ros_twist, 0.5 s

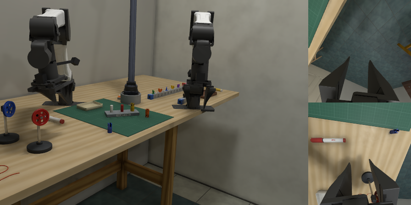R 407 -239 916, -9 10 -99, 37 93 6, 51. L 408 227 910, 19 -2 -98, 15 99 1, 53. Camera 1384 -18 1186, -96 9 -27, 8 100 5

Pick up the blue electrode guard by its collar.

right_twist: {linear: {x: 0.019, y: 0.105, z: -0.016}, angular: {x: 0.13, y: 0.21, z: -0.65}}
right_gripper: {position: 0.039}
left_twist: {linear: {x: -0.004, y: -0.141, z: 0.005}, angular: {x: -0.02, y: -0.31, z: -0.25}}
left_gripper: {position: 0.042}
